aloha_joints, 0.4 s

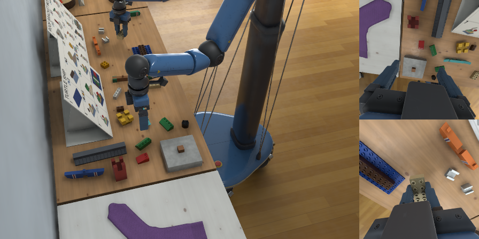R joints 23 14 71 0 -84 -79, 481 -385 86, 0 0 -100, 84 -55 0, 30. L joints 22 23 90 0 -112 -22, 527 394 262, 0 0 -100, 0 -100 0, 94. Torso joints 817. Base. Camera 664 1343 1258, -19 -66 -73, -96 26 2
[0.380, 0.395, 1.563, 0.000, -1.959, -0.380, 1.00, 0.396, 0.240, 1.234, -0.004, -1.472, -1.387, 0.32, 0.817, 0.000, 0.000, 0.000]

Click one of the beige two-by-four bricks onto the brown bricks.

[0.380, 0.395, 1.563, 0.000, -1.958, -0.380, 1.00, 0.278, 0.054, 1.471, -0.001, -1.522, -0.799, 0.02, 0.817, 0.000, 0.000, 0.000]
